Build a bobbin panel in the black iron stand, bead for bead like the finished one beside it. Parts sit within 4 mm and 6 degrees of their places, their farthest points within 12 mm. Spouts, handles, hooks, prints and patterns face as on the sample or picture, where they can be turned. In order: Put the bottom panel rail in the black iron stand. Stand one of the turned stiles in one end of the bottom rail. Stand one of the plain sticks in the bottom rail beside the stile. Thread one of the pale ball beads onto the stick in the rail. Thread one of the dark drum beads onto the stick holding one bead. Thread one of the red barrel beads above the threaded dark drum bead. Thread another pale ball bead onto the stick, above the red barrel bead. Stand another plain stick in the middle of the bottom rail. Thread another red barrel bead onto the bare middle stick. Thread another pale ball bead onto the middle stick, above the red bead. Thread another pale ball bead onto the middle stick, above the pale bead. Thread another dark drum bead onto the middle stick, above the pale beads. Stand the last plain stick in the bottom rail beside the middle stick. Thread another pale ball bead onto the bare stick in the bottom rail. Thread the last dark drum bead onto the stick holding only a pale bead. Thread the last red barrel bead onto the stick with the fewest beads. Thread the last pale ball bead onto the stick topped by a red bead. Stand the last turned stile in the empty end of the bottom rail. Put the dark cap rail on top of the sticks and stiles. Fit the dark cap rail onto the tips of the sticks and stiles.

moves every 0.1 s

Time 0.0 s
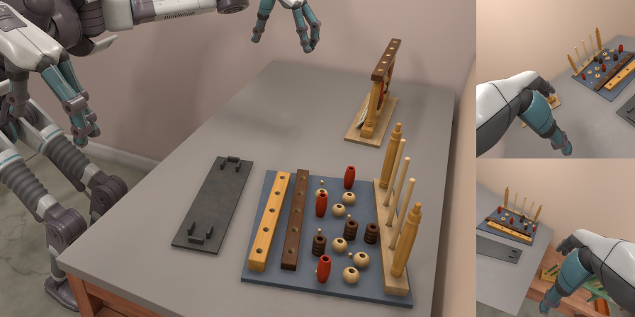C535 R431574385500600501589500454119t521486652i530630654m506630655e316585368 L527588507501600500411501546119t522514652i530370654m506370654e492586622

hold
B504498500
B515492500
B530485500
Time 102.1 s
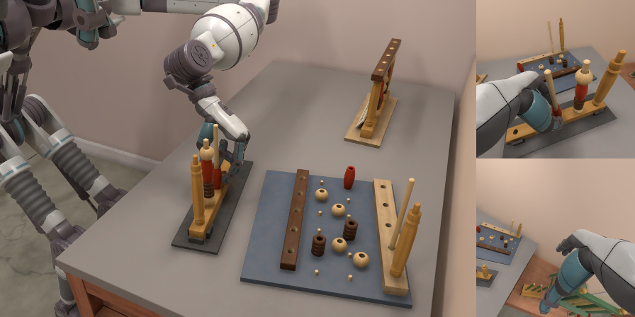C535 R451529357500600500589500454119t521486652i530630654m506630655e349554342 L488638435482592466404490526012t521466653i524422654m509445579e515578568

L500500500t500503499i500497500
Lt500505500i499494500m500501503
Lt500504501i499494500m500502508
Lt500501500i499496500m500502509
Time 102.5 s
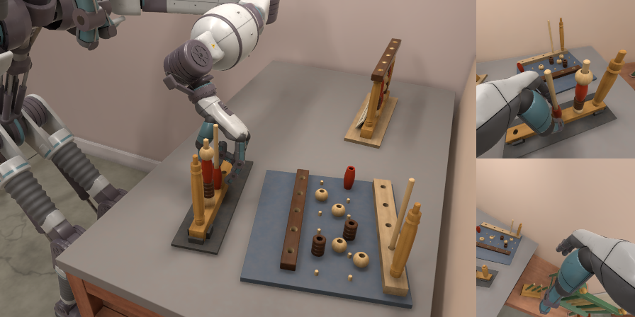C535 R451530357500600500589500454119t521486652i530630654m506630655e349554342 L488638435482592466404490526018t521470653i523416654m509447584e515578568

L501496502t500499500i500498500m500500508
L502491505t500499500m500500503
L505482509m500500503e499486510
L508476512500501500500m499500503e499483518
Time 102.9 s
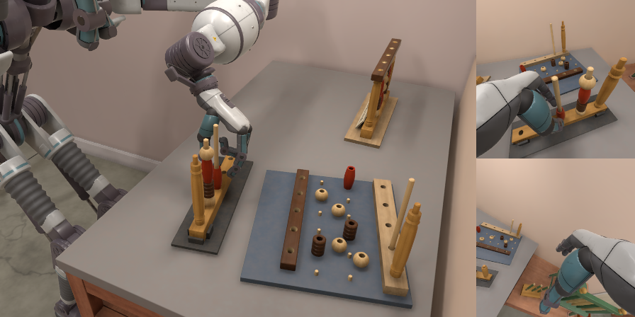C535 R451529357500600500589500454119t521486652i530630654m506630655e349554342 L490633437482592466404491526018t521469653i523415655m509447590e515576570

L515475512500505500500e497483524
L522480511500510500500m500499502e496486531
L530485507499515499500e494489531
L533492503499518499500t500502500i499497500m500499501e494495528
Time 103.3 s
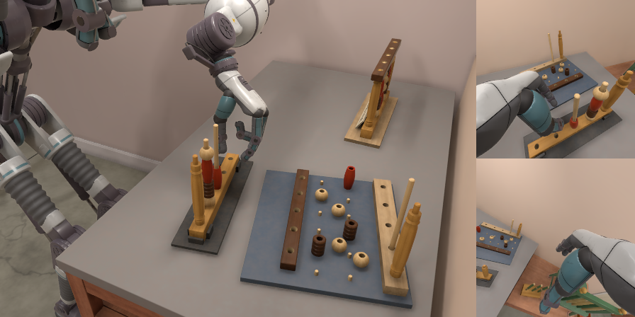C535 R451529357500600500589500454119t521486652i530630654m506630655e349554342 L499626441478592469409492541018t521469653i523415655m509446593e513570581

L534495500498519499500t500503500e494497521
L532499499498519500500e496498516
L530501498498519500500e497500511
L529502497498519499500e499501504
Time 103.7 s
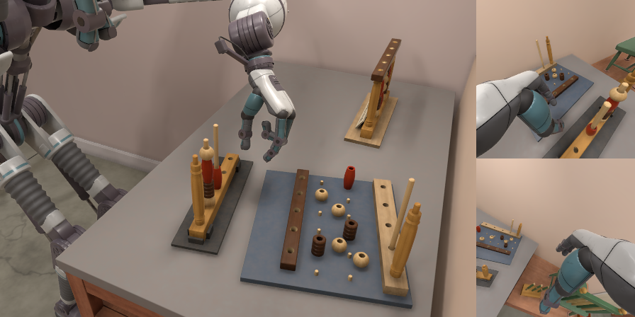C535 R451530357500600500589501454119t521486652i530630654m506630655e349554342 L510625441471592474422493562023t521472653i522412655m509446593e511569588

L529501496498519499500e500500500
L528504497498519499500e501503495
L528501495498519499500
L527504496498519499500
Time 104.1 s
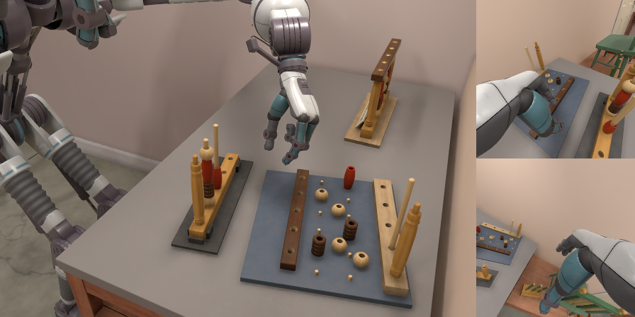C535 R451529357500600500589500454119t521486652i530630654m506630655e349553342 L523626440466592482444495583023t521472653i522412655m508446593e512569586

L526504495498519499500
L528504495499519499500
L528505495499519499500
L528505495498519499500e504513474
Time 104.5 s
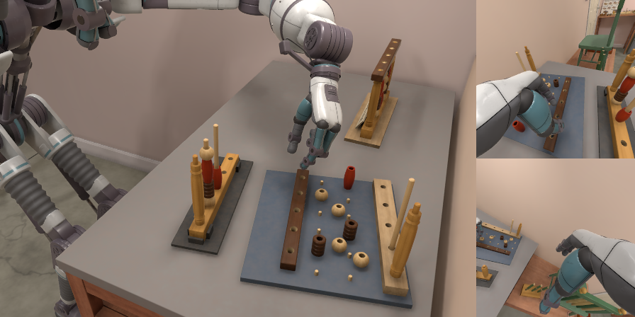C535 R451529357500600500589500454119t521486652i530630654m506630655e349553342 L534628438463592490468497595023t521472653i522412655m508446593e513576578

L528506495498519499500
L530506494499519498500
L530510494499518498500
L529512494499516499500
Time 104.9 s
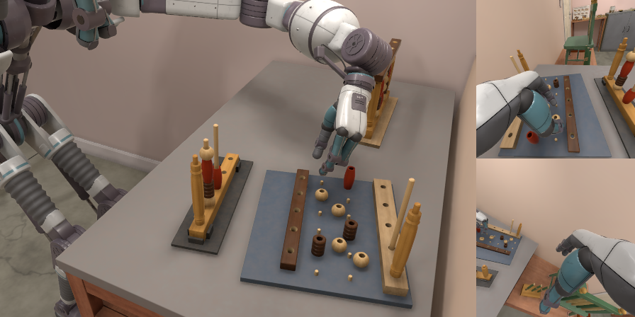C535 R451529357500600500589500454119t521486652i530630654m506630655e348553342 L546631436463593498494500600023t521472653i522412655m508446593e515581564

L522518495500512499500
L514519496500508499500e500507475
L506518499500504499500e500505488
L501512500
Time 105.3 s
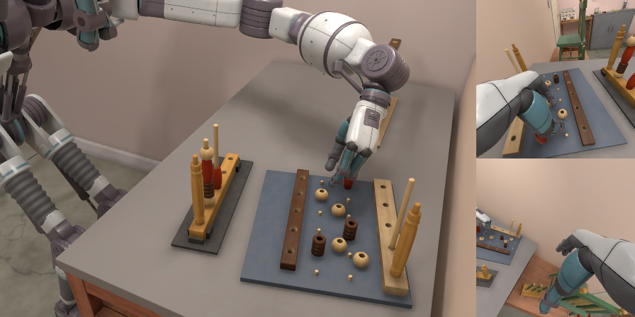C535 R451530357500600500589500454119t521486652i530630654m506630655e349554342 L552638435463593502504500600023t521472653i522412655m508446593e515585554

hold
L499502500
hold
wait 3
L499501498
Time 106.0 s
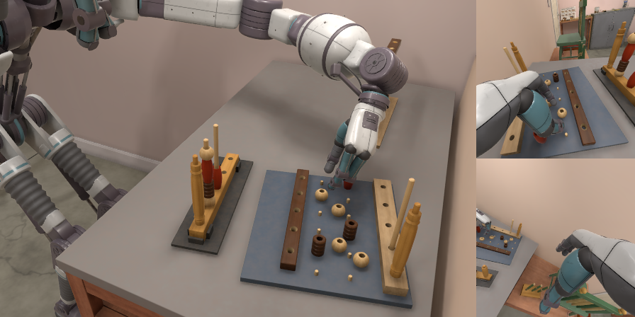C535 R451530357500600500589500454119t521486652i530630654m506630655e349554342 L551639435463593502504500600023t521472653i522412655m508446593e515586554

L498504496
L495510493501501500500
L494515492
L493518494
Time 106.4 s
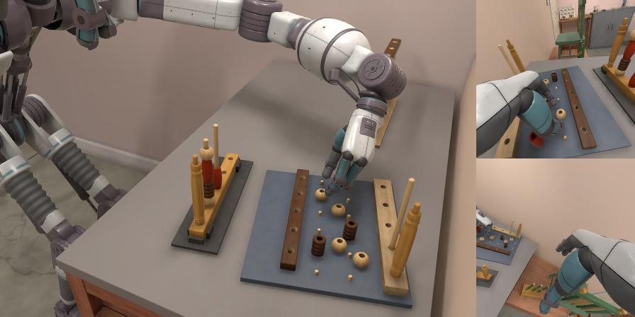C535 R451529357500600500589500454119t521486652i530630654m506630655e349554342 L550643433463593503505499600023t521472653i522412655m508446593e514588551

L494518498t500498500i500501500
L494514501t500495500i500504500
L496508501t500495500
Lt500496500i500505500
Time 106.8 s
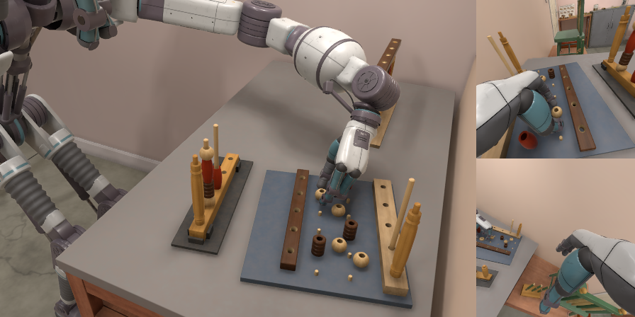C535 R451529357500600500589500454119t521486652i530630654m506630655e349554342 L547649432463593503505499600017t521468653i522415655m508446593e514591552

L500502500t500496500i500505500
L500501500i500505500
Lt500497500i501505500
L500499500t500499500i500502500
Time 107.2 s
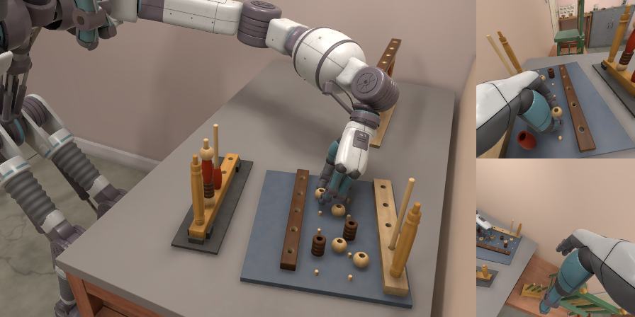C535 R451530357500600500589500454119t521486652i530630654m506630655e349554342 L547649432463593503505499600013t521466653i523419655m508446593e514591552

L500496500t501495499i501505499m500500497
L500491500t501492498i501508498m500501496e501492502
L499481501500499500500t501492498m500500496e502487505
L497472501500497500500t500490498i501510498m500500496e502484511
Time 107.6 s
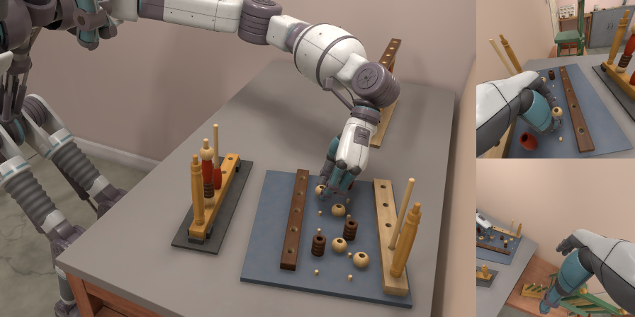C535 R451530357500600500589500454119t521486652i530630654m506630655e349553342 L547645432463593503505499600011t522464653i523420655m509446589e514588553

L490465504500492500500m500500496
L484463506500487500500t501491498m500500496
L480465509499483500500m500500496
L477470509499482500500e498477543
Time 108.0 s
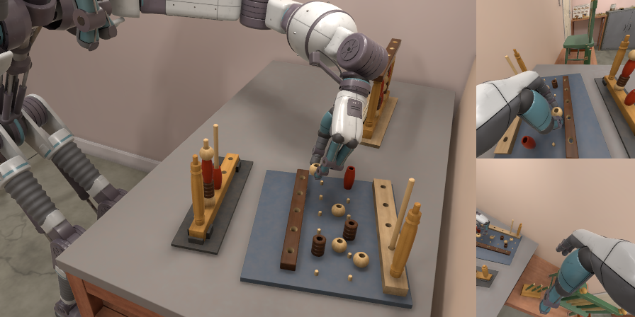C535 R451530357500600501589500454119t521486652i530630654m506630655e349554342 L542631434464593496488499599011t521464653i523421655m509446584e515581565

L475475510500482501500m500500496
L475477509500482501500
L476481508500481501500
L477480508499481500500m500499498
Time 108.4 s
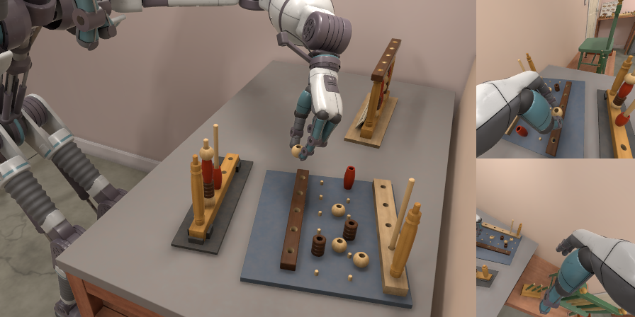C535 R451530357500600501589500454119t521486652i530630654m506630655e348553342 L533622437466593488466500594011t521464653i523421655m509446580e513571580

L476481508500482500500
L476482508500482501500e495477518
L476483507500482501500e495476515
L476483507500481500500e495480514
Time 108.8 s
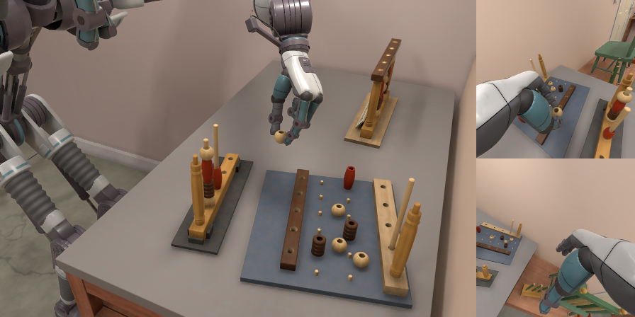C535 R451530357500600501589500454119t521486652i530630654m506630655e349554342 L522614440471593477439500580011t521464653i523421655m509445579e511562589

L476482507500481500500
L475483507500481501500
L474483507500482501500
L473482507501482500500
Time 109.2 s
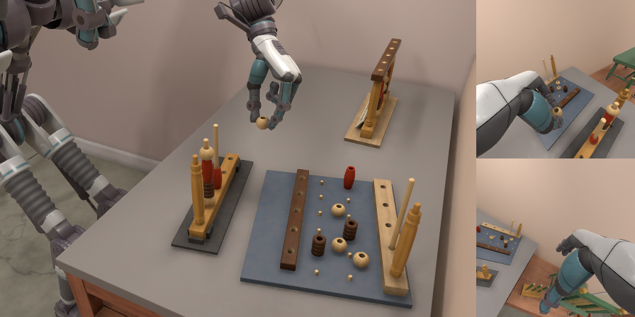C535 R451529357500600500589500454119t521486652i530630654m506630655e348553342 L513607443477593470422501563011t521464653i523421655m509445579e510557592

L472481507501481500500
L470481506501481500500e502482488
L467482504501483500500e502478480
L466484501501485500500
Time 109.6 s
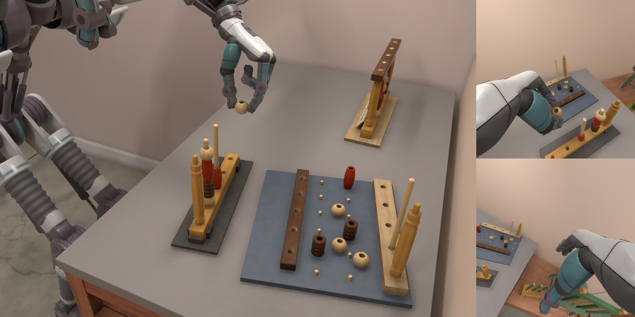C535 R451529357500600500589500454119t521486652i530630654m506630655e348553342 L500598445487592464407501538011t521464653i523421655m509445579e510550588

L470491494501488501500
L476496487501492501500
L484503486
L492504489
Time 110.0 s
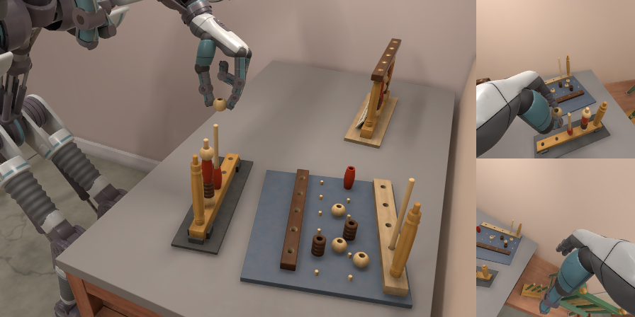C535 R451530357500600500589500454119t521486652i530630654m506630655e349554342 L490596441491592463403500526011t521464653i523421655m509445579e512546576

L498503494
hold
hold
hold
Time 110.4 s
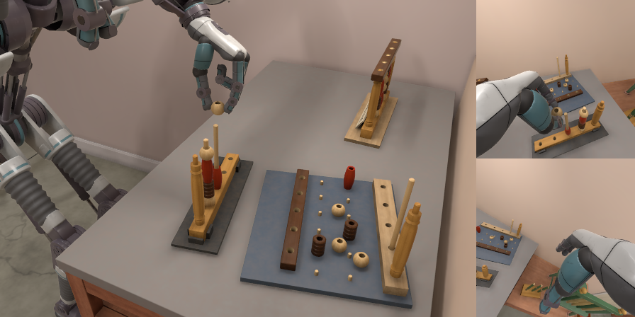C535 R451529357500600500589500454119t521486652i530630654m506630655e349554342 L489597440490593464403500526011t521464653i523421655m509445579e512546574

hold
L499501496
L499502492e501497491
L498504487e502498486
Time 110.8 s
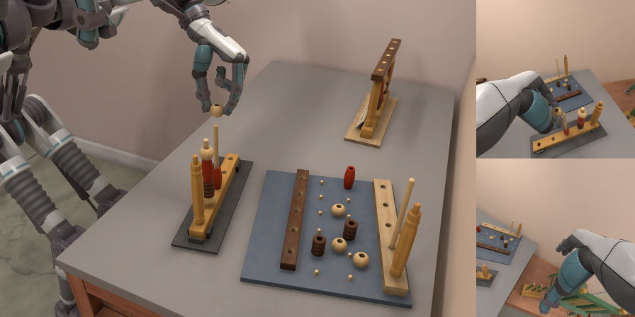C535 R451529357500600500589500454119t521486652i530630654m506630655e349554342 L489597438490593464403500526011t521464653i523421655m509445579e513546572

L497505485e502499483
L497509489
L499509495500499501500
L500511500
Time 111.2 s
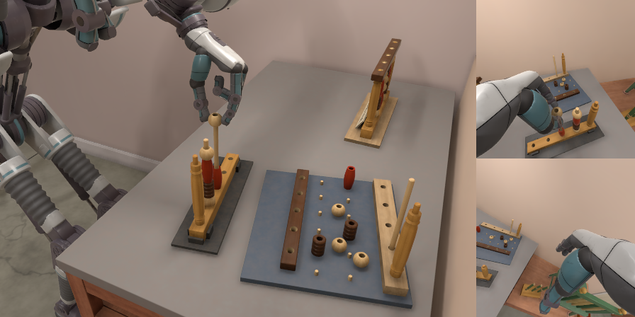C535 R451530357500600500589500454119t521486652i530630654m506630655e349554342 L488601434490593464403499525011t521464653i523421655m509445579e513547567

L500513501500500500500
L499520502
L498527502e502513499
L499535501e502517498
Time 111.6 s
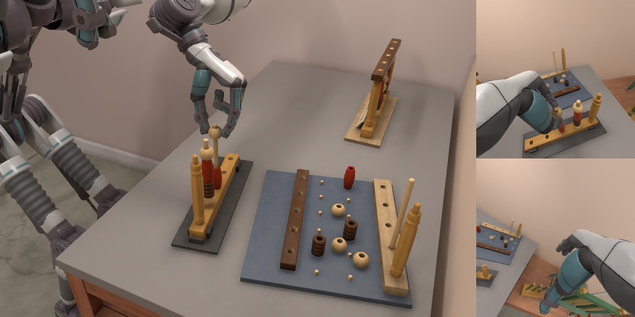C535 R451529357500600500589500454119t521486652i530630654m506630655e349554342 L488608435490593464403499526011t521464653i523421655m509445579e514552567

L499539500t502491498e503520498
L500538500
L500532500
L500522500
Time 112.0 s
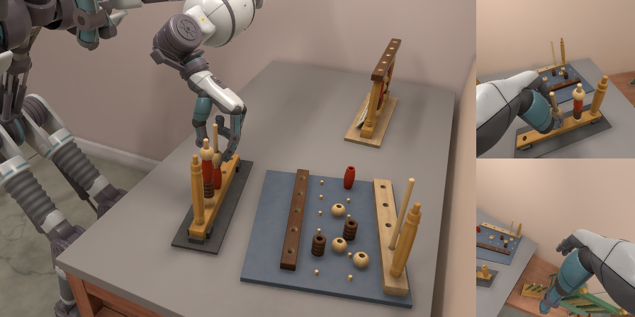C535 R451530357500600500589500454119t521486652i530630654m506630655e348553342 L488623435490593464403499526011t522464653i523421655m509445579e515560566

L500514500t501493499i501507498
L500507500t500498499i500502499
L500503500t500501500i500499500
hold
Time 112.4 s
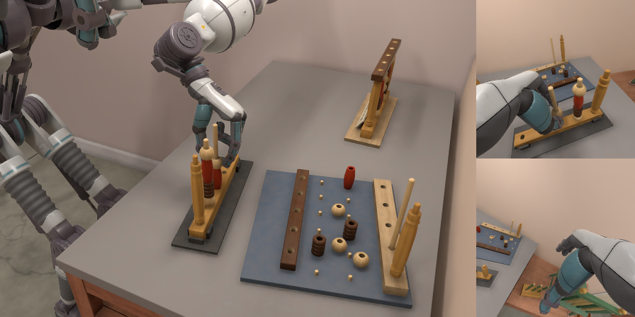C535 R451529357500600500589500454119t521486652i530630654m506630655e348553342 L488627435490593464403499526013t522466653i523419655m509445579e515563565

Li500499500
Lt500501500i500499500
Lt500503500i499497500
Lt500507500i499493500m500501504
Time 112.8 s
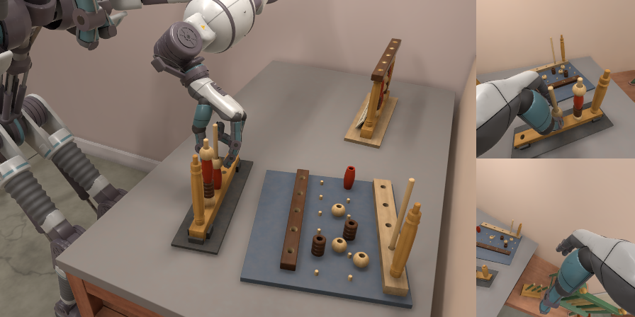C535 R451530357500600500589500454119t521486652i530630654m506630655e348553342 L488627435490593464403499526015t521467653i523418655m509445579e515563565

Lm500501508
Lt500503500m500502509
Lm500500508
Lm500500503
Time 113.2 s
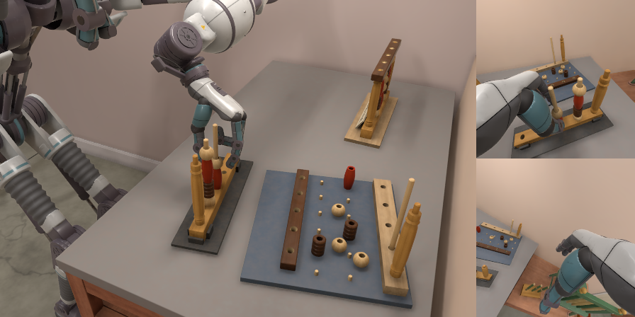C535 R451530357500600500589500454119t521486652i530630654m506630655e348553342 L488627435490593464403499526023t521473653i522411655m509447589e515563565

L500496502m500500503e500494503
L501491505m500500503e499492506
L504482510e498487514
L508476513500501500500m500499501
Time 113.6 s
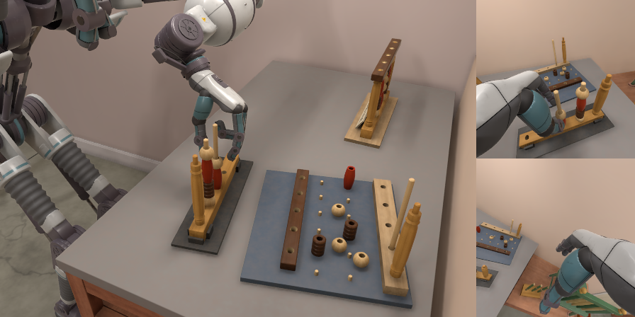C535 R451530357500600500589500454119t521486652i530630654m506630655e348553342 L488624437490593464403499526023t521473653i522411655m509447592e515560568

L519477513500505500500
L532482511500509500500
L543491505500514500500e493497538
Re499500500 L548500500500518500500e493500530
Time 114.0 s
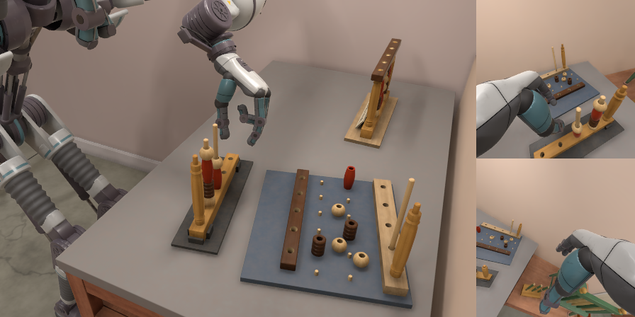C535 R451529357500600500589500454119t521486652i530630654m506630655e349554342 L499616441486593466407500537023t521473653i522411655m509446592e512557581

L547505495500519500500e495502520
Re498498500 L544506492499519500500e498503511
L540509490499520500500e500505502
L539512490499520500500e502509495
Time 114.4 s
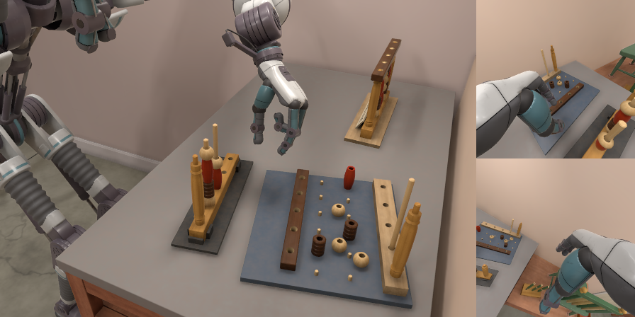C535 R451530357500600500589500454119t521486652i530630654m506630655e348554342 L519620438476593473423499564023t521473653i522411655m509446592e511558586

L540505487498519500500e503505489
L538509488499519500500e504509485
Re499500500 L537509486499519500500e506515477
L537510485499519499500e506519474
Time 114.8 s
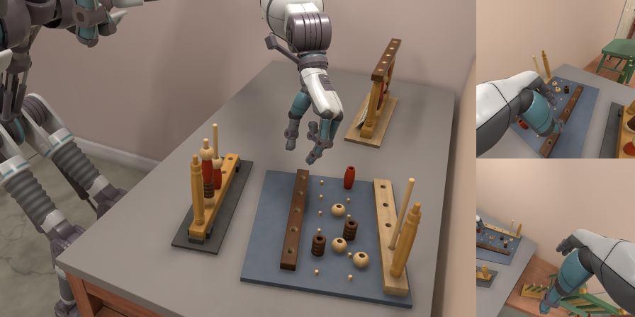C535 R451529357500600500589500454119t521486652i530630654m506630655e348553342 L533621434470593478441500581023t521473653i522411655m509446592e513561580

L538514485500519499500
L541511484499519499500
L541518484500519500500
L540521484500518499500e502527449
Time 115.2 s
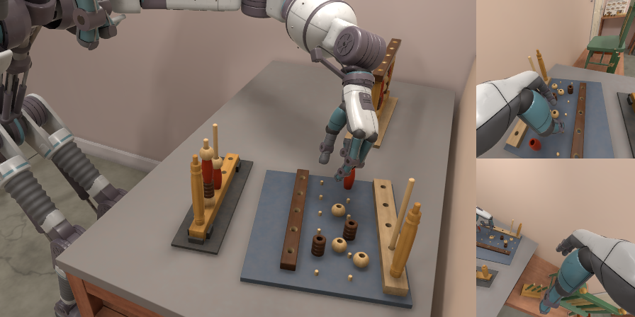C535 R451529357500600500589500454119t521486652i530630654m506630655e348553342 L551628427465593489468499595023t521473653i522411655m509446592e515573564

L530525485499514499500e500521455
L518527489500509499500
L507521494
L500514498
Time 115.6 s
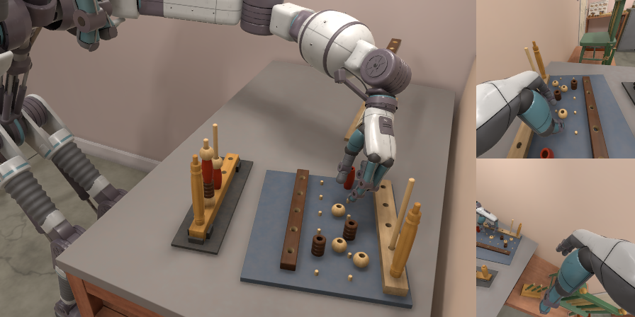C535 R451530357500600500589500454119t521486652i530630654m506630655e348553342 L558638424464593493479499598023t521473653i522411655m509446592e515581549

L498506500
L499502500
hold
hold
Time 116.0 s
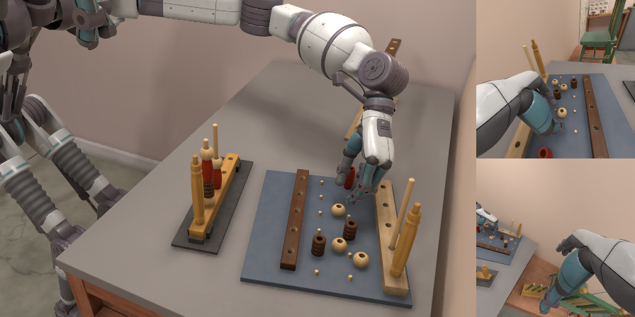C535 R451529357500600500589500454119t521486652i530630654m506630655e348553342 L557639424464593493479499598023t521473653i522411655m509446592e515582549

hold
hold
L500502498
L499505495
L498510491499500500500
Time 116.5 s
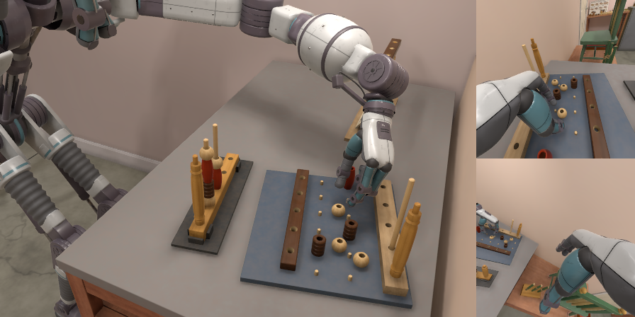C535 R451529357500600500589500454119t521486652i530630654m506630655e348553342 L557640422465593493479500598023t521473653i522411655m509446592e515582548

L496515490
L494519493
L494518497t500498500i501504500
L495513499t500495500i501508500
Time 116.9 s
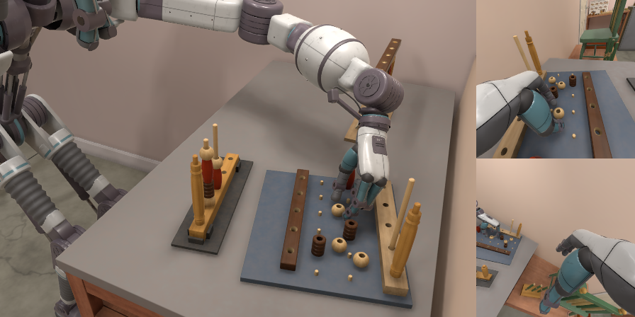C535 R451530357500600500589500454119t521486652i530630654m506630655e348553342 L555647420464593492479500598022t521472653i522412655m509446592e514586546

L496509499t500495500
Lt500495500i501507500e500498500
Lt500496500i501507500
L500500500t500499500i500504500
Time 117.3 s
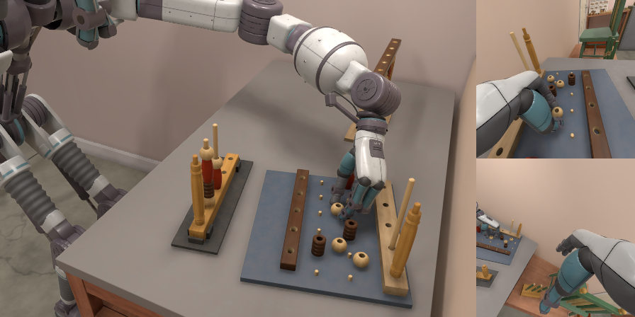C535 R451529357500600500589500454119t521486652i530630654m506630655e348553342 L554649419465593492479500598013t521467654i524421656m509446592e514587546

Lt500497499i500505498
Lt501493498i501507497m500500497
L500496500t501489497i502509497m500501496
L500489500m500500496
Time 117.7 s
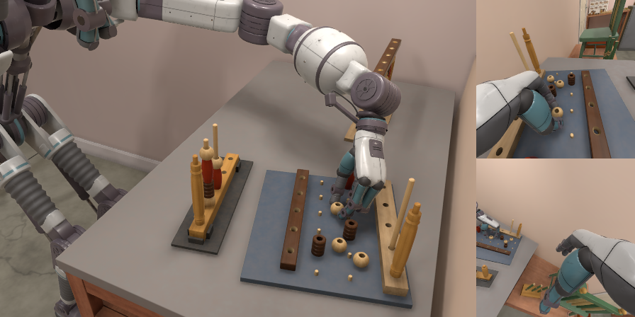C535 R451530357500600500589500454119t521486652i530630654m506630655e348553342 L554648419465593492479500598012t521467653i524422655m509446589e514587546

L498478501t501490498i501509498m500500496
L495470503500498500500m500500496
L487462508500493500500m500500496e504474527
L478458513500487501500e504465540
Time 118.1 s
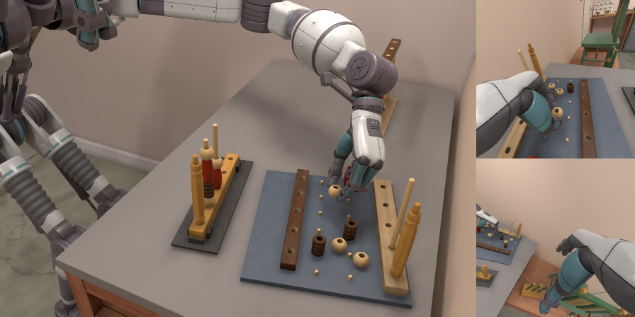C535 R451530357500600501589500454119t521486652i530630654m506630655e348553342 L551635421465593490472500596012t521466653i523422655m509446584e515580552

L469460517500483501500m500500496
L465466519500482501500
L465471518500481500500m500500497
L466474517500481501500m500499498e494462535
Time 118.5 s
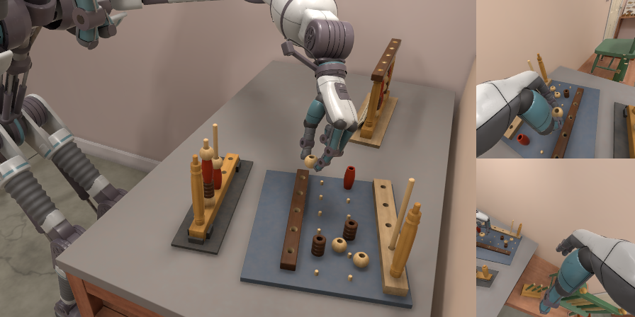C535 R451529357500600501589500454119t521486652i530630654m506630655e348553342 L537621428470593480448501585012t521466653i523422655m509446580e515564571

L466476516500481501500
L466477517500481501500
L466478516500480501500
L466478516500480501500
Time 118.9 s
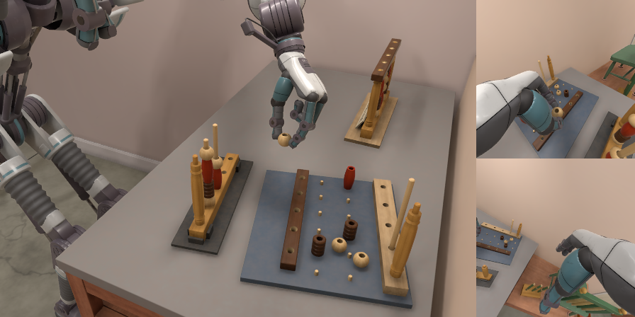C535 R451529357500600501589500454119t521486652i530630654m506630655e348553342 L523612435476593471426501568012t521466653i523422655m509445580e512552583

L466479516501481501500e494481512
L464479515501481501500e495481507
L462478516501481500500e495480502
L460478516501481500500e497482499
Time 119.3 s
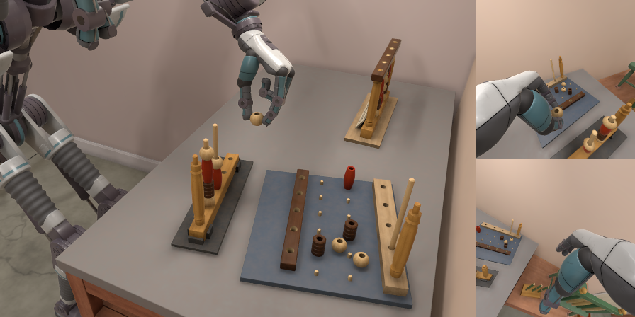C535 R451530357500600500589500454119t521486652i530630654m506630655e348553342 L510604440483592466412501548012t521466653i523422655m509445580e509545587

L458478515501482501500e497479491
L458479510501484501500e499478484
L463489502502489501500e501482477
L471496493502494501500e502486472
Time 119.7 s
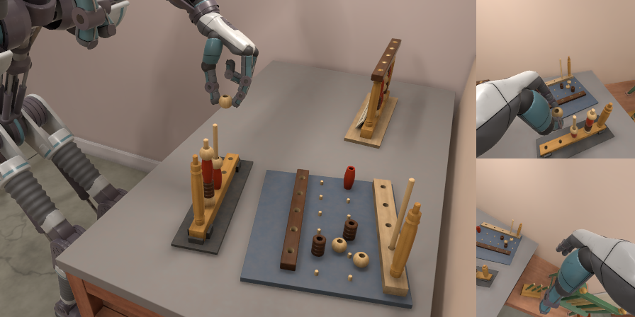C535 R451529357500600500589500454119t521486652i530630654m506630655e348553342 L492596444491592462404501527012t521466653i523422655m509445580e509537582

L483502489
L492504489
L498503493
hold
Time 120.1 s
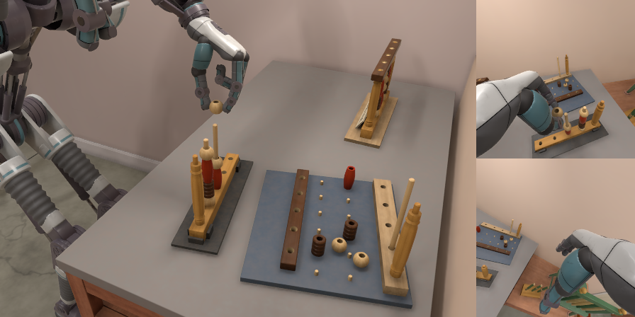C535 R451530357500600500589500454119t521486652i530630654m506630655e348553342 L489597440490593463403500526012t521466653i523422655m509445580e510535575

hold
hold
hold
hold
L500501496
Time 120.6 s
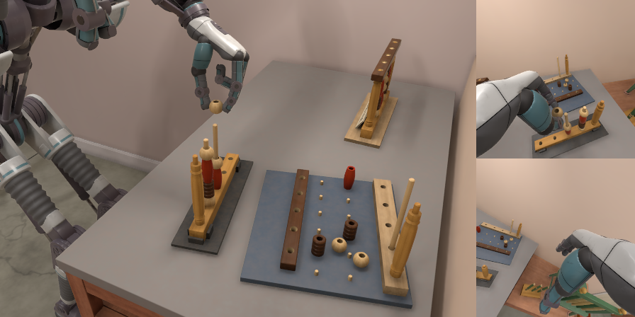C535 R451530357500600500589500454119t521486652i530630654m506630655e348553342 L489597440490593463403500526012t521466653i523422655m509445580e510535575

L499503491501500501500
L499506486501500503500
L499508485501500503500
L499510490501500502500
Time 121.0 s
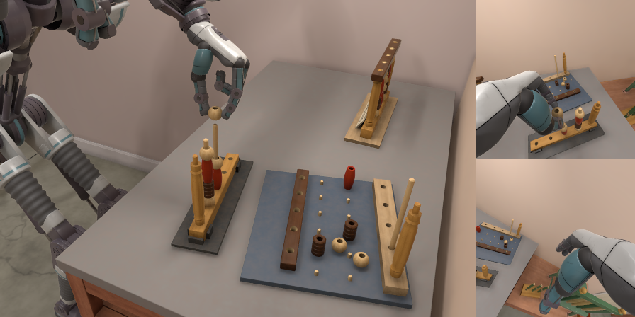C535 R451529357500600500589500454119t521486652i530630654m506630655e348553342 L489598436488593464403497526012t521466653i523422655m509445580e511536569

L500511496e501502493
L500513500
L499515501
L499524501
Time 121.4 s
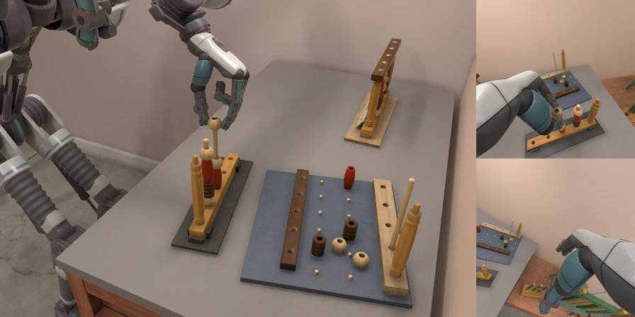C535 R451529357500600500589500454119t521486652i530630654m506630655e348553342 L488603435487593465403496526012t521466653i523422655m509445580e512539567

L500531500e504516495
L500535500e504518494
L500531500e504517496
L500525501e503515497
